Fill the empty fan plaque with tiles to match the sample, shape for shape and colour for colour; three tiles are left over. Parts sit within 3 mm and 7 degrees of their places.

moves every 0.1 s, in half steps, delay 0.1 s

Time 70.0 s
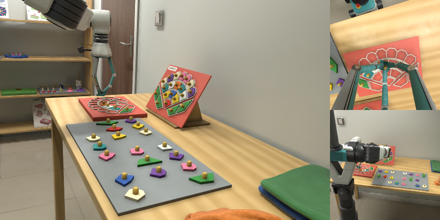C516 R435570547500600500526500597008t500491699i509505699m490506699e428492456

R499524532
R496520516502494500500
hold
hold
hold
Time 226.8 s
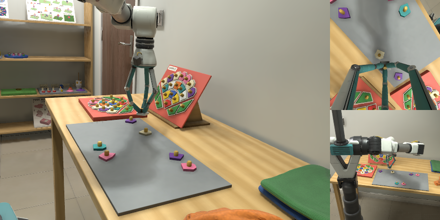C516 R483569482500600500423500563009t500489699i508505699m490506699e457478394

R442498601500450500500
R444496599500450500500
R442498599500450500500
R442498597500450500500e512516584
R442498599502450500500
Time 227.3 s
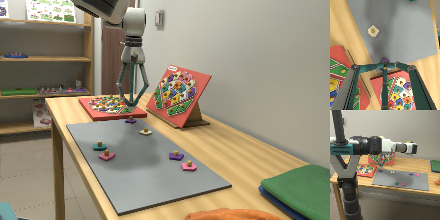C516 R471569502500600500406500533009t500489699i508505699m490506699e460484411

R444496599502450500500
R442496599502450500500
R444496599500450498500
R442498599500450498500
R442498599500452498500
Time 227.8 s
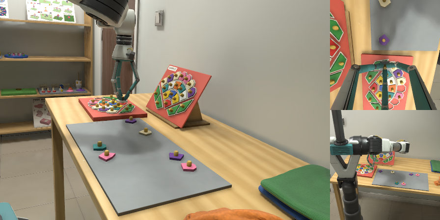C516 R460569522500600500400500498009t500489699i508505699m490506699e461487429

R442498599500450500500
R442498599500450500500
R444496599502450500500
R442498599502450500500
R442500597502452500500
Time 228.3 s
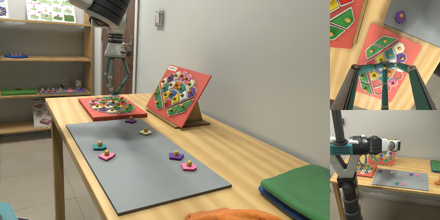C516 R449569542500600500407500464009t500489699i508505699m490506699e459489450

R442504599502454498500
R444510595500458498500
R452520581500466498500
R461524565500476500500
R477526538
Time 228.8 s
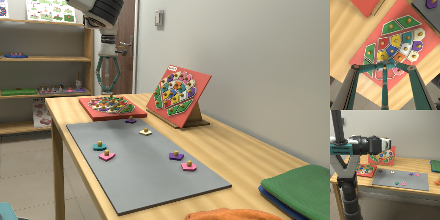C516 R439571561500600499421500438009t500489699i508505699m490506699e452489469

R488522518
hold
R498506500
R496500500
hold
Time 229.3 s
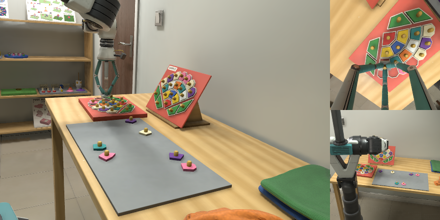C516 R437575565500600500424500435009t500489699i508505699m490506699e449490474

hold
hold
R498504500
R498508502
R498516502
R498518502e498502504
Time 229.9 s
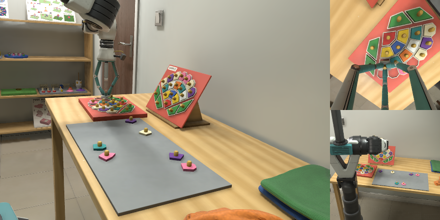C516 R437576565500600500424500435009t500489699i508505699m490506699e448491474

R496520500500498500500
R498516500
R498514500
R498510500
hold
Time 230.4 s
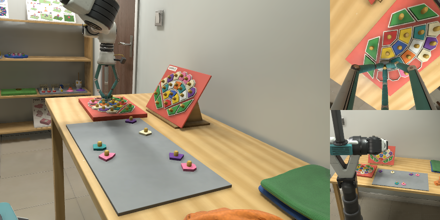C516 R437580565500600500424500435009t500489699i508505699m490506699e448492475

R496504500
hold
hold
R498498500
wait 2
Rt500503499i496498499m505497498
Rt500499500i500500501m501500500
Ri501500500m499500500
Rt500498500i502501500m499501500
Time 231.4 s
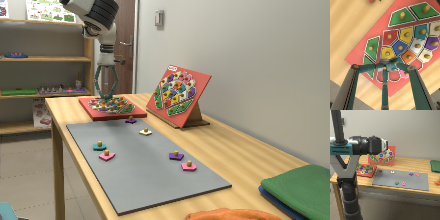C516 R437581565500600500424500435011t500488699i509505700m489506699e447492475

Rt500498500m498501500
Rt500497500i503502500m498501500
Ri504502500m497501500
Ri504502500m498501500
Ri503502500
Ri501501500
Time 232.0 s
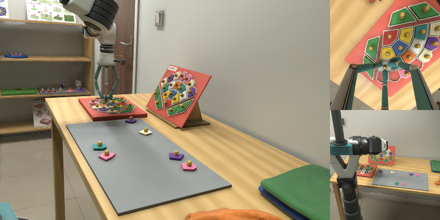C516 R437581565500600500424500435019t500485699i514508699m486508699e447492475

R498490500500502498500i499500500
R498478498500506498500
R504460490500510498500t500499500i501500500
R513444472500516500500
R529440443500520500500t500498500m499501500
R544448413500524500500
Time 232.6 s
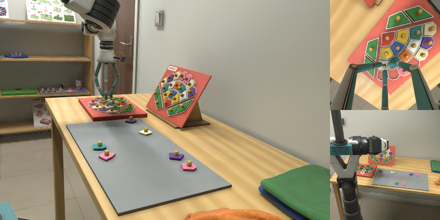C516 R437576564500600500421500438020t500484699i514508699m486508699e449491473

R556462391500524500500
R564478379500524500500
R565488375500524500500
R565494375498524500500
R565496375498524500500
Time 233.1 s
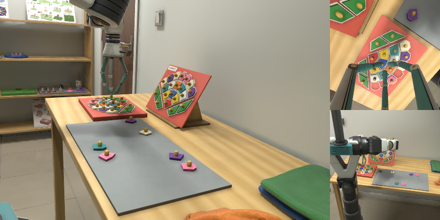C516 R449569543501600501412501452022t500482699i515508699m485509699e459488451

R565498375498524500500
R565498375498524500500e511474376
R565498375498524500500
R565498375500524500500
R565498375500524500500
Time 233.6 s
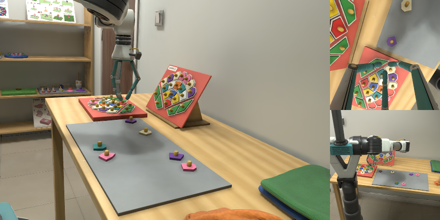C516 R463569518501600500405501468022t500482699i515508699m485509699e462484426

R565498373500524500500
R565496375498524500500
R565496375498524500500
R565498375500524500500
R565498373500524500500
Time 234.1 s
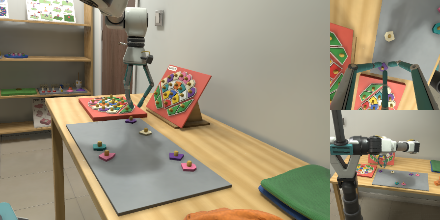C516 R477569492500600500401500484022t500482699i515508699m485509699e460478404

R565496373500524500500
R565496375498524500500
R565496375500522500500
R567496375500524500500
R565498375500524500500
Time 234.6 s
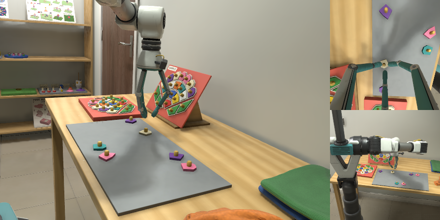C516 R491569467500600500400500501022t500482699i515508699m485509699e454471386

R565498373498524500500
R565496375498524498500
R567496375500524498500
R565498375500524498500
R565504375500522500500
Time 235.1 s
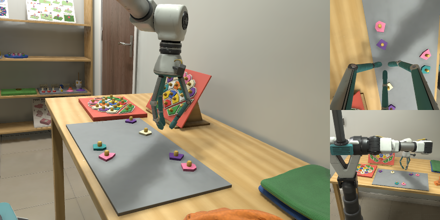C516 R505569441500600500402500518022t500482699i515508699m485509699e449464375

R566512377500522500500
R558524389500518500500
R544536411500514498500
R527542441498508498500e510510514
R513538470e510512516
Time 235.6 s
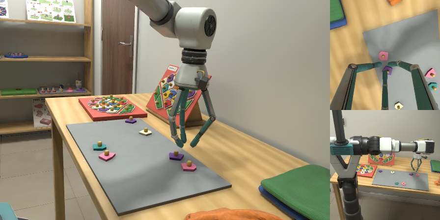C516 R518573417500600501405499531022t500482699i515508699m485509699e446463371

R504524490
hold
R496502500
hold
hold
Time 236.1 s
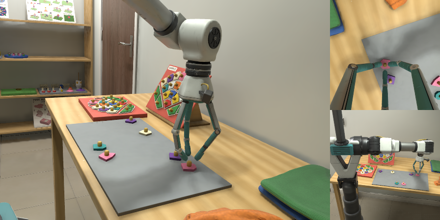C516 R520578413500600500406500533022t500482699i515508699m485509699e447464373

R498502502
R498508502502500500500
R496518502
R496522502
R496520502
R496514502
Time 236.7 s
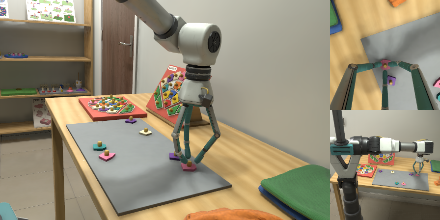C516 R520581414500600500406500533022t500482699i515508699m485509699e448465374

hold
R496502500
hold
Rt500501500i498499500m502499500
Rt500504500i496498500m504498500
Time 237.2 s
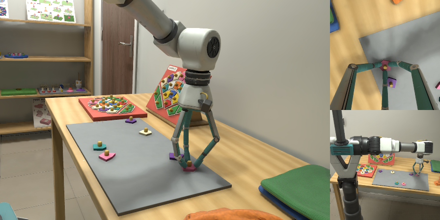C516 R520583414500600500406500533022t500482699i515508699m485509699e448466374

hold
Rt500504500i496498500m504498500
Rt500504500i496498500m504498500
Rm503498500
Rt500500501i501500500m499500500
Rt500503499i495497498m505497498
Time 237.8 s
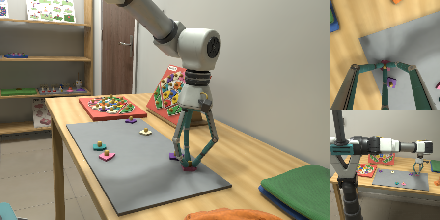C516 R520583414500600500406500533011t500488699i510506700m490506700e448466374

Rt500507497i490494496m510494496
Rt500510495i486492494m514492494
hold
R496490502t500509497i488493495
R496480502
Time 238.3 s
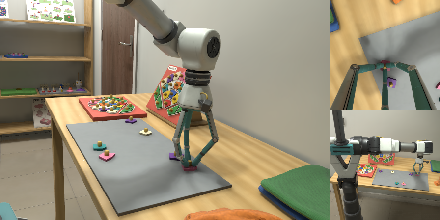C516 R520583414500600500406500533008t500489698i508505699m491505699e448466374

R498466500
R498458500
R498462500
R496472500
R496484500
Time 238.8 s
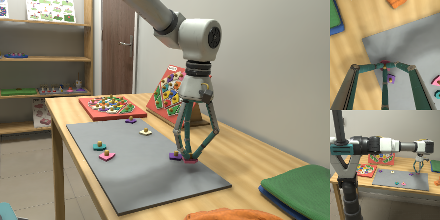C516 R520578414500600500406500533008t500489698i509505699m491505699e447464373

hold
R498494502
hold
hold
hold
R496488500498508500500
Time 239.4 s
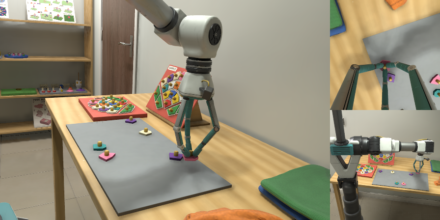C516 R520576414500600500406500533008t500489698i509505699m491505699e447463372

R494478504498516500500
R484466516498528500500
R473462533500538500500
R459464553500546500500
R449470567500550500500
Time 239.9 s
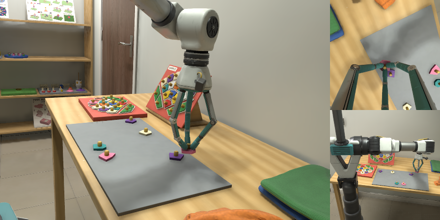C516 R518572417500600500412500548008t500489698i509505699m491505699e446462371

R442480577500552500500
R440488581500552500500
R438492583500552500500
R438494583500552500500
R438496583502552502500
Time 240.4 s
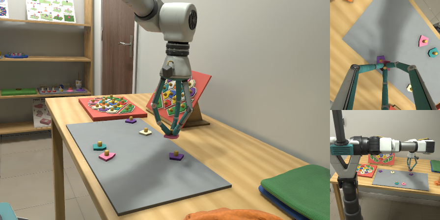C516 R507569432500600499434501576008t500489698i509505699m491505699e446461371

R438496581502552502500
R438498583502552502500
R438498583500552500500
R438498583500552500500e519518530
R438498583500552500500
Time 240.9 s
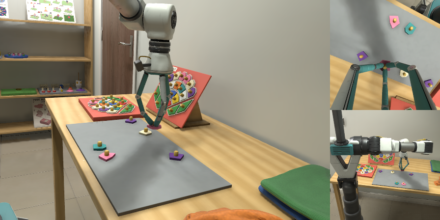C516 R495569449500600500466500594008t500489698i509505699m491505699e448465375

R440496583500552500500
R438496583500552500500
R440496581500552500500
R438498581500552500500i487494495m512492495
R438498583500552500500
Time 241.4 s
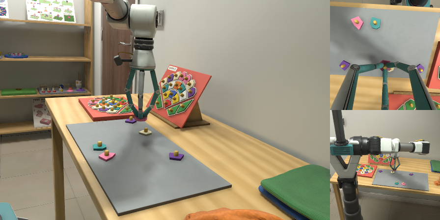C516 R483569466500600500502500600008t500489698i509505699m491505699e452470382

R438498583500552500500
R438498583500552500500
R438498581500550500500
R440498581500550500500e515532558
R438496581500552500500
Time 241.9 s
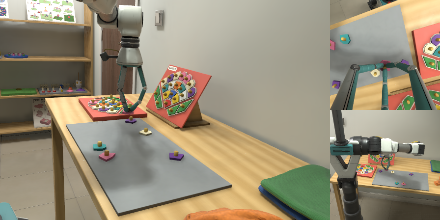C516 R471569482500600500537500593008t500489698i508505699m491505699e456477393

R440496583502552500500
R438498583502552500500
R438498583500552500500
R438498581500552500500
R440496583500552500500
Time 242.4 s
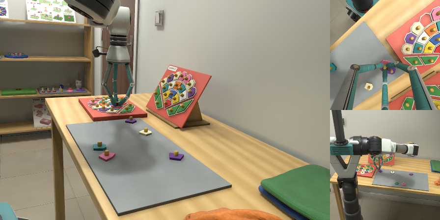C516 R459569499499600500567500574008t500489698i508505699m491505699e458485407

R438498583500552500500e500536576
R438496583500552500500
R438498581500552498500
R440498581500552498500
R438498581502550500500
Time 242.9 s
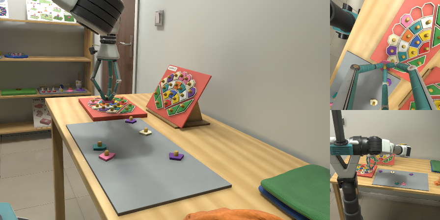C516 R447569516500600500589500545008t500489698i508505699m491505699e458493424

R438500583502550500500
R440502583502550500500
R438508581500550500500e472532585
R442512579500546500500
R449520567500536498500i488493495
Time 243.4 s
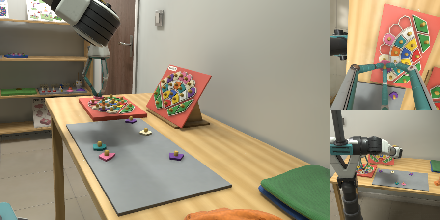C516 R435570532499600500599501511008t500489698i508505699m491505699e453501441

R461526551500524498500
R475526529
R486522514
hold
R498506500502500500500
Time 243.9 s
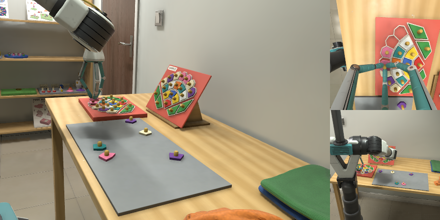C516 R429575541500600500600500497008t500489698i508505699m491505699e448506451

R498500500
hold
hold
R496502500500498500500
R496508500500496500500
R496516500
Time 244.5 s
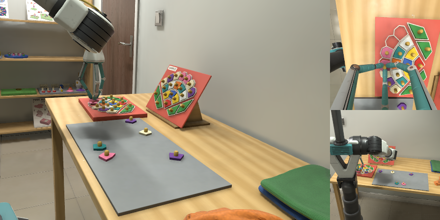C516 R429575541500600501600500497008t500489698i508505699m491505699e448506451

R498520500500496500500
R498520500
R498518500
R498514500
R498510500
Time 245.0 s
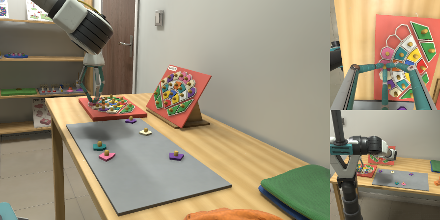C516 R429579541500600500600500500008t500489698i508505699m491505699e447508451

R498506500
hold
hold
hold
Rt500506498i491494496m510494496
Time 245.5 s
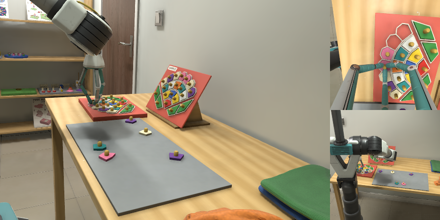C516 R429581541500600501600500500008t500489698i508505699m491505699e447508450

Rt500502499i497498499m503498499
Rt500499500i501500500m499500500
Rt500499500i501501500m499501500
Rt500499500i501501500m498501500
Rt500498500i502501500m498501500
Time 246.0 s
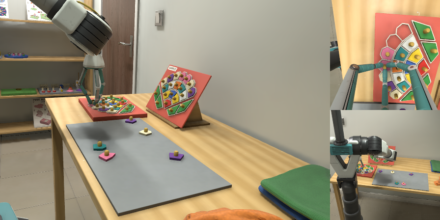C516 R429581541500600501600500500012t500487699i510505699m490506699e447508450

Rt500497500i502502500m497501500
Rt500498500i503502500m497502500
hold
Ri502501500
R496496500
R496486500
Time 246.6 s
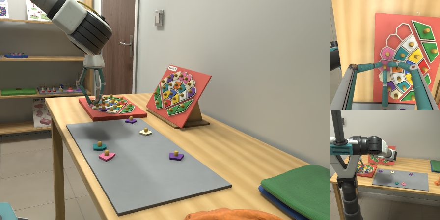C516 R429581541500600501600500500019t500484699i514508699m486508699e447508450

R500470498498500498500
R512452486t500499500i501500500
R529440467t500499501e531468469
R551444439t500498501i501501501m499501501
R570454417
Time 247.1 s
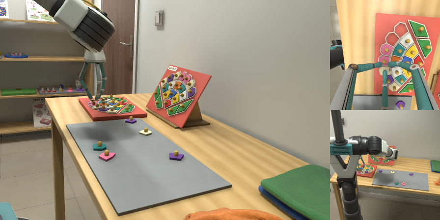C516 R431574538501600500600499500020t500483699i515508699m486508699e449506449

R584470400
R590482394
R590492392
R590496394e516458386
R590498392e512454390
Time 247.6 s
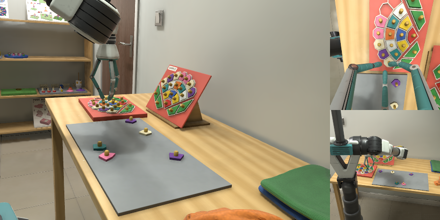C516 R449569518500600500600500500023t500482700i515509700m485509700e455499429

R590496394e508450394
R592496394
R592498394
R592500394
R590502392
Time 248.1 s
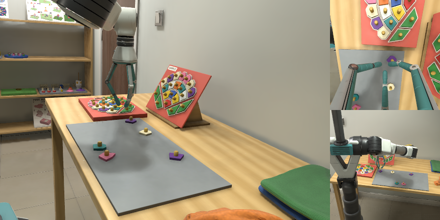C516 R468569496500600500600500500023t500482700i515509700m485509700e457490408

R590508392
R586516398
R572530417
R553542437
R529542463
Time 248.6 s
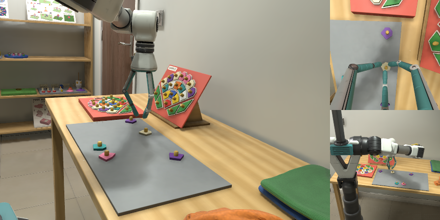C516 R485573476500600500600500500023t500482700i515509700m485509700e454483393

R512532484
R500518496
R498508500
hold
hold
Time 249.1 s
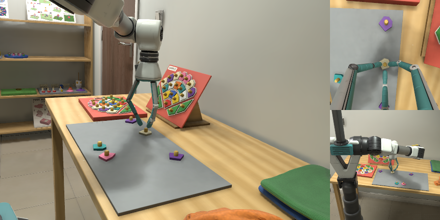C516 R488578473500600500600500500023t500482700i515509700m485509700e453483391

hold
R496502500
R496508500
R496516500500500502500e502500504
R498522500
R498520500
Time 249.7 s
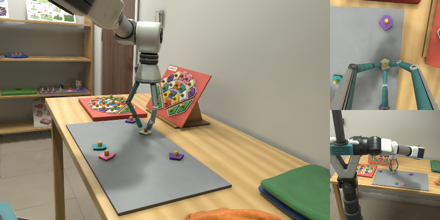C516 R488581473500600500600500500023t500482700i515509700m485509700e453484391

R498514500
hold
R496502500
hold
Rt500505500i495497500m505497500
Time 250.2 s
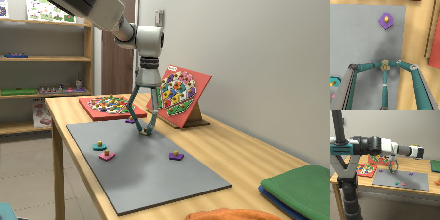C516 R488583473499600500600501500023t500482700i515509700m485509700e453485392

hold
R498498500t500505500i495497500m505497500
Rt500505500i495497500m505497500
Rt500505500i495497500m505497500
Rt500501500i499499499m501499499
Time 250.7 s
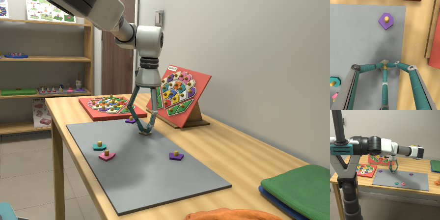C516 R488583473500600500600500500011t500489700i510506700m490506700e453485392

R498494500t500504498i494496497m507496497
R498488500t500508496i488493494m512493494
R498474500t500512495i484491493m515491493
R496462500t500511496i485492494m515492494
R496460500
R498468500
